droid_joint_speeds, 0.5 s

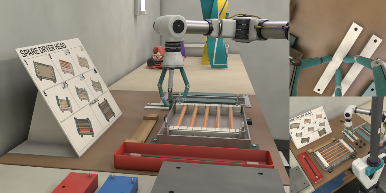R joints 96 48 -85 89 -91 93 -51, 586 -212 -11, 0 0 -100, 3 -100 0, 29, tips 0 -23 199, 17 12 199, -16 12 198. Torso joints 253. Camera 368 1149 325, 22 -95 -21, -97 -23 0

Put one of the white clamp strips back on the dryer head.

[0.18, -0.04, 0.06, -0.02, 0.12, 0.19, 0.04, 0.92, 0.000, 0.000, 0.000, 0.000, 0.000, 0.000, 0.000, 0.000, 0.000, -0.001]
